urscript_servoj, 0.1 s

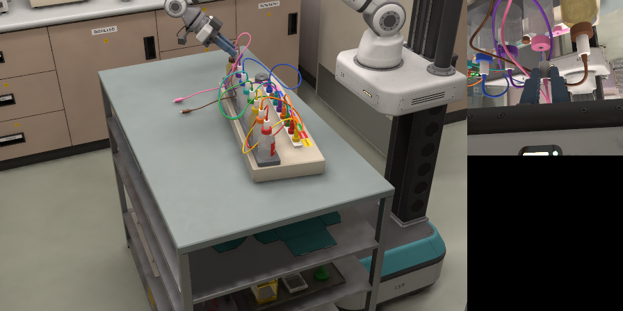R joints 17 48 74 12 106 -167, 543 -101 195, -65 40 -64, -52 -85 0, 14. Torso joints 578. Base. Camera 1173 1487 924, -30 -78 -55, -92 38 -3
servoj([0.2934, 0.8449, 1.2928, 0.2008, 1.8549, -2.9178])
rq_move(223)
set_torso([0.578])
set_base([0.000, 0.000, 0.0000])

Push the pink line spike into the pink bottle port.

servoj([0.2894, 0.8616, 1.2844, 0.2099, 1.8717, -2.9147])
rq_move(255)
